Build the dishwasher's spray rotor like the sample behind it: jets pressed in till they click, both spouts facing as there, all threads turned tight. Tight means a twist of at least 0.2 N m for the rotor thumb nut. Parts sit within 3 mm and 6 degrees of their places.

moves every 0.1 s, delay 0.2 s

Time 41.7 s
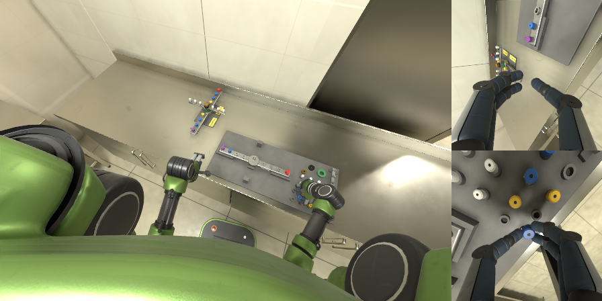C562 R596717303502600494529493405012t500486644i512515646m488515646e547654221 L470682337519564574484577438013t500516645i512486646m488486646e441647224

R433484554500492501500t500509497i500492498m500491497
R432484555501492501500
R431484555501492501500
R431484555501492501500
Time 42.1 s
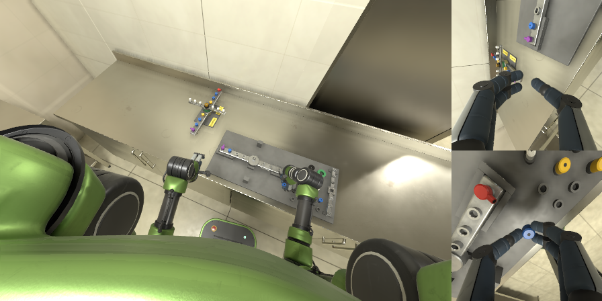C562 R575712319503600493538492408011t500486644i512515646m488514646e554654225 L470682337519564574484577438013t500516645i512486646m488486646e441647224

R431484555501492501500t500508497i500494498m500493498
R432488555501492501500
R432492555500492501500t500507498i500495498m500494498
R435500552500492501500
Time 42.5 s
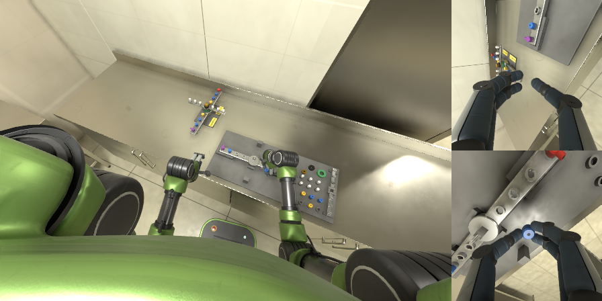C562 R553707337504600494546493411011t500486644i512515646m488514646e557655239 L470682337519564574484577438013t500516645i512486646m488486646e441647224

R440505548500493501500t500506498
R449509541501494500500
R458509534501495500500i500496498m500495498
R468509525501496501500t500505498
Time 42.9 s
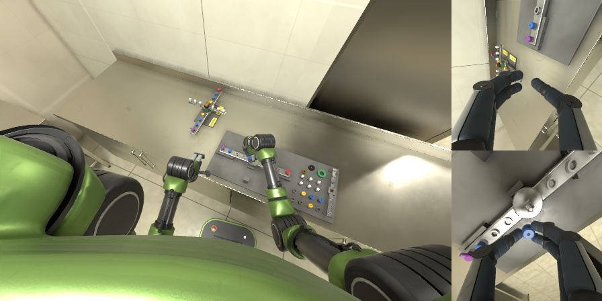C562 R534706353504600494553492415012t500486645i512515646m488514646e553651259 L470682337519564574484576438013t500516645i512486646m488486646e441647224

R477508518501497501500i500496499
R487506510
Rt500506498i500495499m500494498
hold
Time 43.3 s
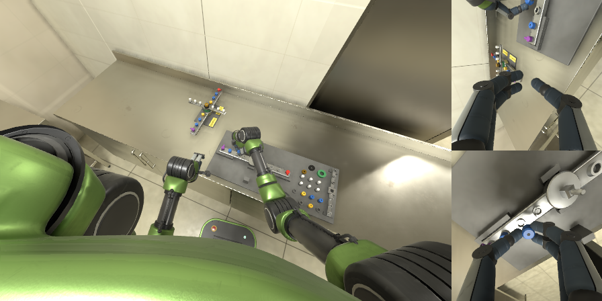C562 R519710365504600494558492419012t500485645i512515646m488514646e548647270 L470682336519564574484577438013t500516645i512486646m488486646e441647223

hold
hold
hold
hold
hold
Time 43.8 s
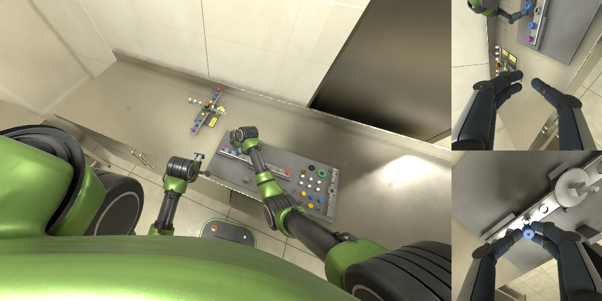C562 R517711366504600495558493419012t500485645i512515646m488514646e547646272 L470682337519564574484577438013t500516645i512486646m488486646e441647224

hold
R501499498
hold
hold
R501499499
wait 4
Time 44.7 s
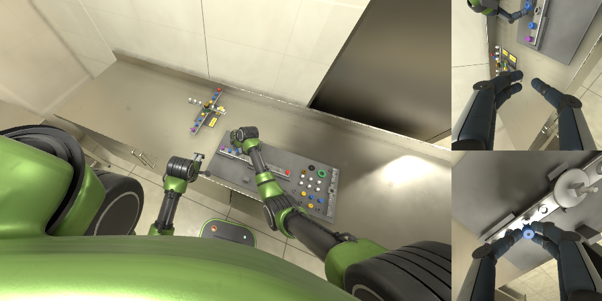C562 R518711366504600495558493419012t500485645i512515646m488514646e548646272 L470682337519564574484577438013t500516645i512486646m488486646e441647224

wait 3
R500504499
R499509499
R499512499
R499512499t500508497i500494497m500493497
R500511499t500516493i500488495m500487495
